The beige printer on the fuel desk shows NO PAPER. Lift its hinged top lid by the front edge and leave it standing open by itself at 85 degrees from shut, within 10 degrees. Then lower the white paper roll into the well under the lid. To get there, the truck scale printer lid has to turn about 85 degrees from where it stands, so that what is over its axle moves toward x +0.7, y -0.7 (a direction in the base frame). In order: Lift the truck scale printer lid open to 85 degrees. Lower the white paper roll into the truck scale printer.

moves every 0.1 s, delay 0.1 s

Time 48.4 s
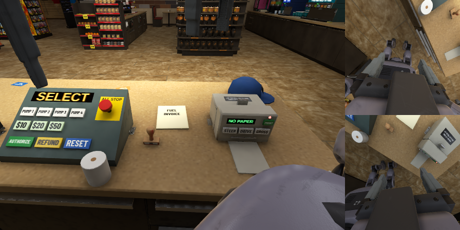C533 R521515358500600501574499567094e573488317 L457517286500600501574500567094e428482222

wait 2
R503500501501501500500
R507499503502503500500
R511499506502504500500
R515498508503506500500e508499494
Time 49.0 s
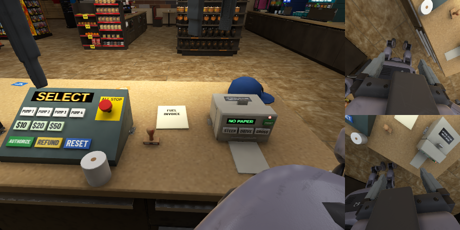C533 R523514359500600503576498565094e574488317 L457517286500600501574500567094e428482222

R520498509504507500500e511499491
R524498510506509500500e514500491
R529499512506510500500e517502491
R533500513506512500500e519503490
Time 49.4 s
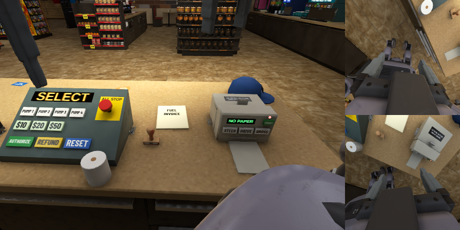C533 R532513363500600510583494555094e579488314 L457517286500600501574500567094e428482222

R537501513507513501500e520505489
R540502513507513501500e522507487
R544504513507514501500e523508487
R546508513506515500500e524510487
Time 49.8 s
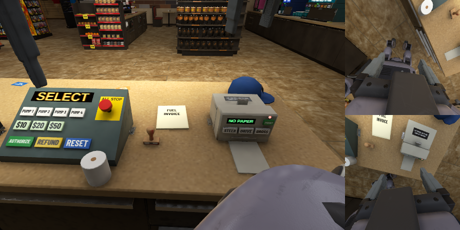C533 R549514369502598519592491537094e588490309 L457517286500600501574500567094e428482222

R548512511506515501500e524513488
R548514510506515501500e524516487
R547518509505514501500e523519488
R545523509505514501500e523521490
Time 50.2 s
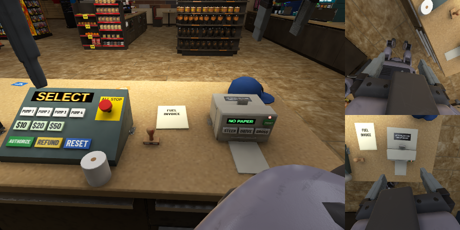C533 R570520374505596527599491514094e599496303 L457517286500600501574500567094e428482222

R543527508504513501500e522523491
R539530508503512502500e520524492
R534534507503510502500e518526494
R528536507503509501500e516528495
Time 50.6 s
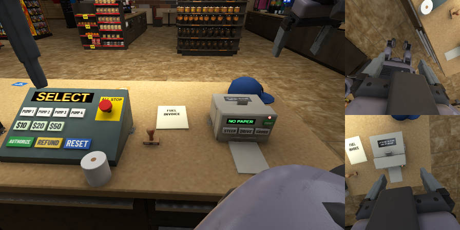C533 R588532377507595532600494495094e609507299 L457517286500600501574500567094e428482222

R522537508503508501500e513528498
R515537509502506501500e511528499
R509538510502505501500e508528503
R503537510503503501500e506528505
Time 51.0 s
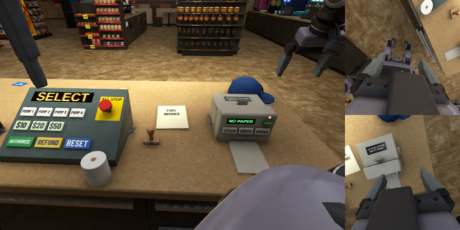C533 R597549381508593534599497484094e615519298 L457517286500600501574500567094e428482222

R497534511503502501500e504526505
R492531512503500500500e502524506
R488528512504499500500e500525509
R484524512504499500500e499521508
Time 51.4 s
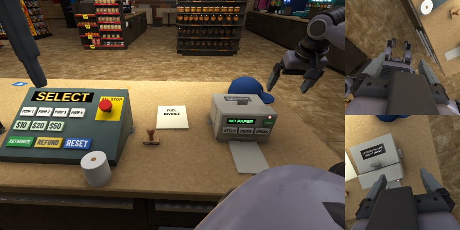C533 R595564386508592539598499482094e617530300 L457517286500600501574500567094e428482222

R481521512504498500500e497517510
R480517512505497500500e497517510
R479513512505497500500e496515510
R478511511505496499500e495512510 Le501501500
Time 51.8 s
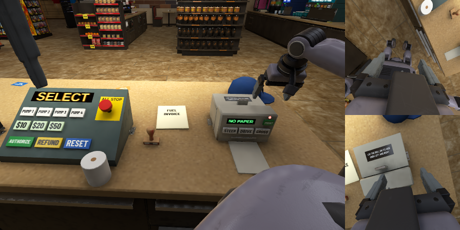C533 R585573392506589546599500486094e615540305 L457517286500600501574500567094e428482222

R479508510505496499500e495511509 Le501499500
R480505510505497500500e494508509
R482504508505497500500e496506506
R483502507504497500500e496505506
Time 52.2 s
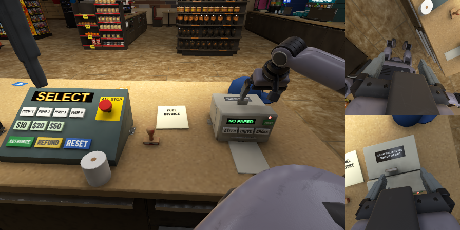C533 R578576396505585552600500490094e613544308 L457517286500600501574500567094e428482222

R486501506503497500500e495505507
R488500505503498500500e497505504
R490500504503498499500
R493500502
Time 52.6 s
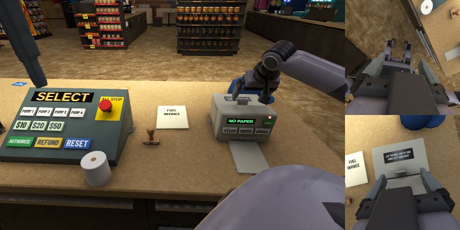C533 R572576398503583556600500494094e612546311 L457517286500600501574500567094e428482222

R497500501501499500500
hold
R500500500
hold
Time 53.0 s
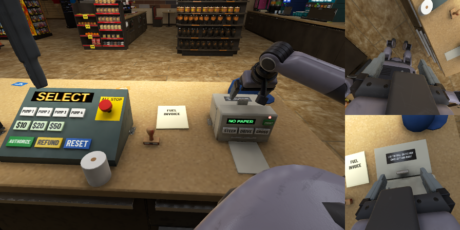C533 R570576399503582557600500495094e611546311 L457517286500600501574500567094e428482222

hold
R500502501500500500476
R500505503
R500508507
R500511509500501500500
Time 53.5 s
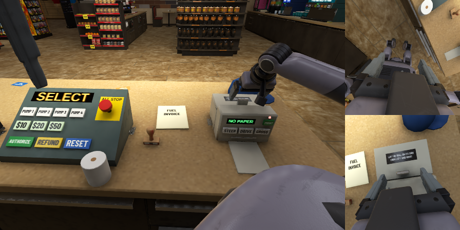C533 R570577400503582557600500495094e611545312 L457517286500600501574500567094e428482222

R500513510
R500512509
R501509507
R500506504500500501500
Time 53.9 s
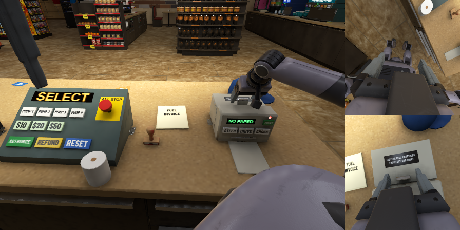C533 R570583404503582557600500494070e610544314 L457517286500600501574500567094e428482222

hold
hold
hold
R500500501500500500494
hold
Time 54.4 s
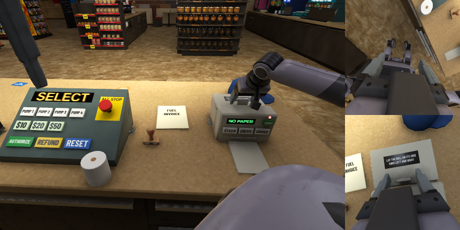C533 R570584405503582557600501494070e609544314 L457517286500600501574500567094e428482222

R500500500
hold
hold
R500500500500500500494
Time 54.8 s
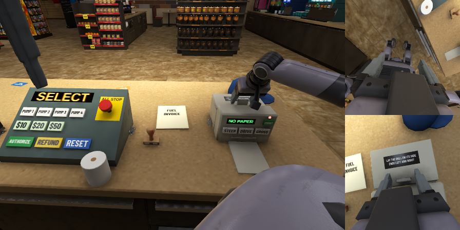C533 R570584405503582557600501494064e609544314 L457517286500600501574500567094e428482222

hold
R500500500500500500494
hold
R500500500500500500494
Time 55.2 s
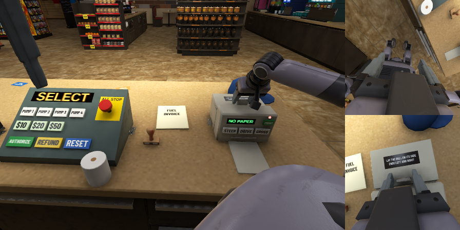C533 R570584405503582557600501494052e609544314 L457517286500600501574500567094e428482222

hold
R500500500500500500494
hold
R499500500500500500494
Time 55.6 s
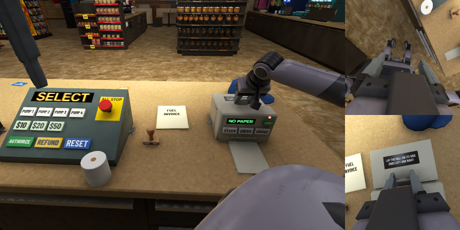C533 R570584405503582557600501494040e609544314 L457517286500600501574500567094e428482222

hold
hold
R499498501
R499495501
R499490503
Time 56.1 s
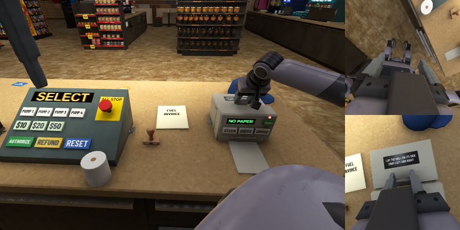C533 R570583405503582557600501494040e609544314 L457517286500600501574500567094e428482222

R499484506500500500500
R499479510499500500500
R499476513499500500500
R500476517500500500500
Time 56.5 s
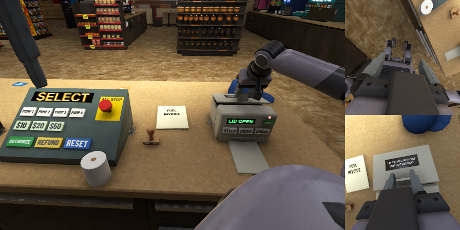C533 R571577407502584554600501494040e607543317 L457517286500600501574500567094e428482222

R500477520500500500500
R500479522499500499500
R500482524499500500500
R501485525499500500500
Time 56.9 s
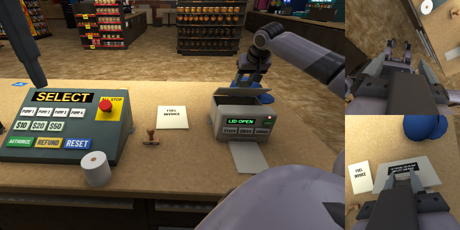C533 R571566416502586551600501494040e599539326 L457517286500600501574500567094e428482222

R501488527
R501490528499500499500
R501494529499500500500
R501496528499500500500
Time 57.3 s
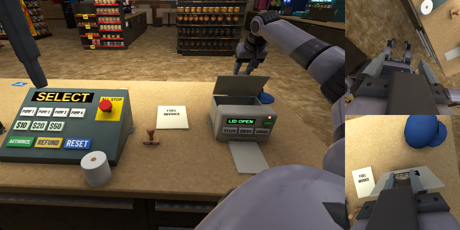C533 R572562426502587548600501494040e591535332 L457517286500600501574500567094e428482222

R501499524499500499500
R500500519
R500501513
R500500508
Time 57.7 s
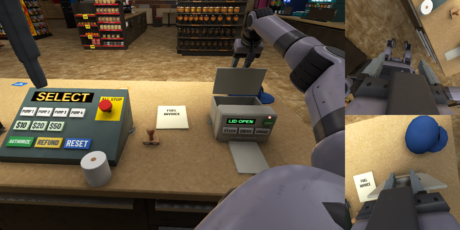C533 R572562435502588547600501494040e575531340 L457517286500600501574500567094e428482222

hold
hold
hold
R499500501500500500540
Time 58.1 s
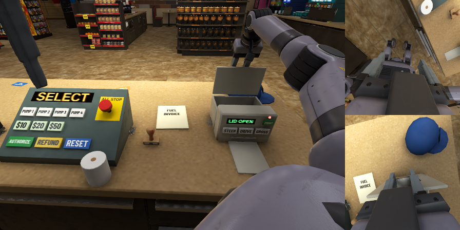C533 R572562436502588547600501494040e574530340 L457517286500600501574500567094e428482222

R499500501500500500540
R499500501501500500540
R500500501501500500540
R501500500500500500528
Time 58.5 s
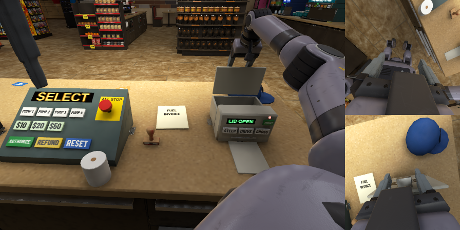C533 R572562436502588547600501494079e574530340 L457517286500600501574500567094e428482222

hold
hold
hold
R501498500
R501494501501500499500
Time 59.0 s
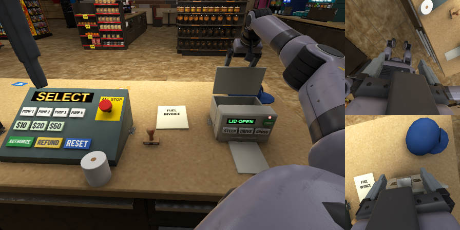C533 R572562436502588547600501494094e574530340 L457517286500600501574500567094e428482222

R500486501503500499500e504493497
R500477501506500500500
R500472498508500500500
R500471492509500500500
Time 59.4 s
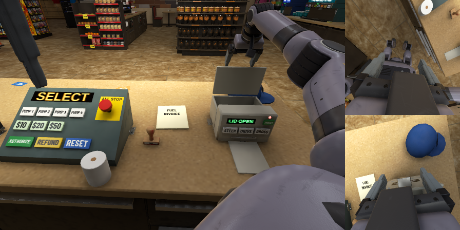C533 R572556436502586551600501494094e576528339 L457517286500600501574500567094e428482222

R497475484509500499500
R493482477509498497500
R486489476508495495500
R478496479505493493500
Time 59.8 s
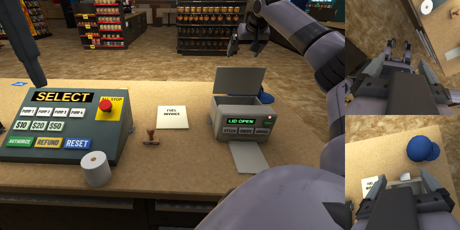C533 R571545430504578563600499495094e589531333 L457517286500600501574500567094e428482222

R470501485502490490500
R464504491499488488500
R462505494498487486500
R461505494498487486500
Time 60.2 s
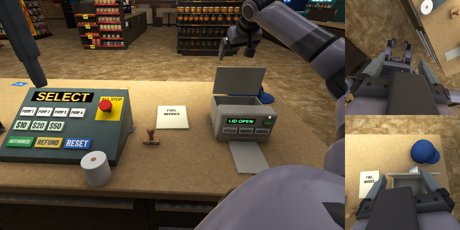C533 R557544423506574567598482511094e590532333 L457517286500600501574500567094e428482222

R461505494498487487500e484490508
R462504494499487487500
R462504494499487487500
R462506493498487486500
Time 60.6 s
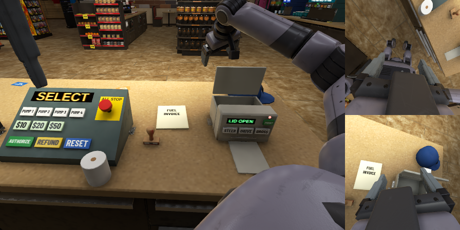C533 R542546421508574566590465528094e584529335 L457517286500600501574500567094e428482222

R463506492499487486500
R465506490499488486500
R467507488499488486500
R468508486500488486500
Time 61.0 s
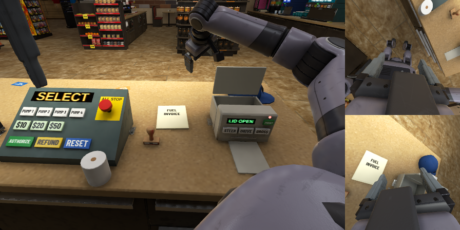C533 R526548417511574567573448545094e575526339 L457517286500600501574500567094e428482222

R469509485500488486500
R469509485500488486500e481493504
R469510485499487486500
R469509485499487487500
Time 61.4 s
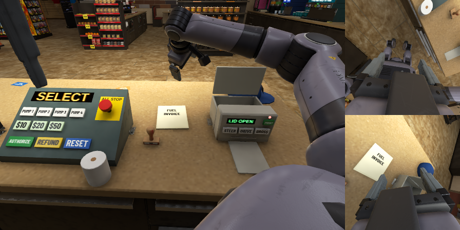C533 R512552411515571569551435556094e567525341 L457517286500600501574500567094e428482222

R469509485500488486500
R469509485500488486500
R469508484500488486500
R471508483500488486500
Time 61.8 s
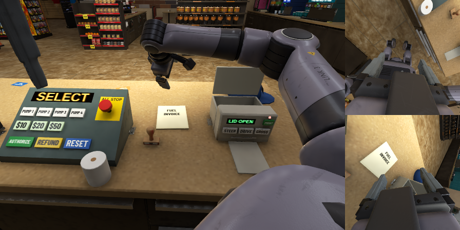C533 R498556405516568571525427564094e557523343 L457517286500600501574500567094e428482222

R474507482501488486500e478493499
R476506481501488486500
R476504479501488486500
R477505479501489486500
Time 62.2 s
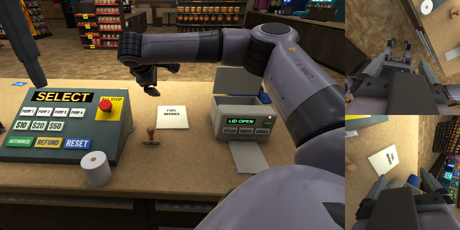C533 R485559396517563576493424565094e545521343 L457517286500600501574500567094e428482222

R478505479502489486500
R478504479502488486500
R478504479501488485500
R477505479501488485500
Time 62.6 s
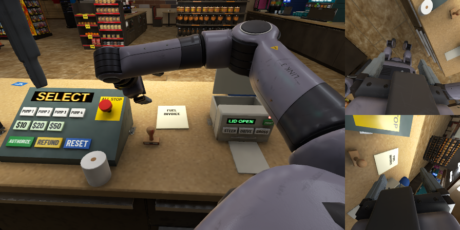C533 R477561388517558580469426560094e538520342 L457517286500600501574500567094e428482222

R478505479502489486500e476495493
R479506479502489486500
R480508478502488486500
R482511478503488486500
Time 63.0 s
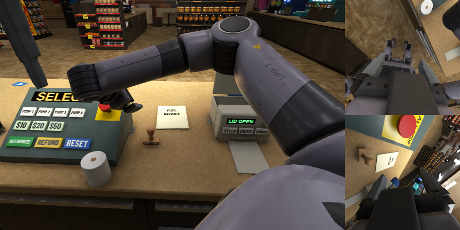C533 R467563379515553584444435551094e528518339 L457517286500600501574500567094e428482222

R484512477503489485500
R485513476503489485500
R485514477504489486500
R486514477504489486500
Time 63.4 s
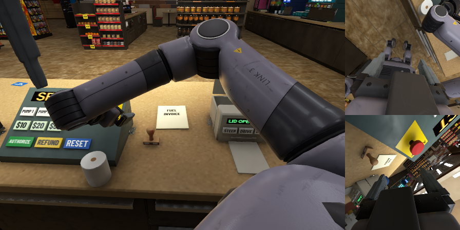C533 R459568369511546588423448537094e519519336 L457517286500600501574500567094e428482222

R486514476503489486500e478501488
R486515476504488486500
R486516476504488486500
R487517476504489486500
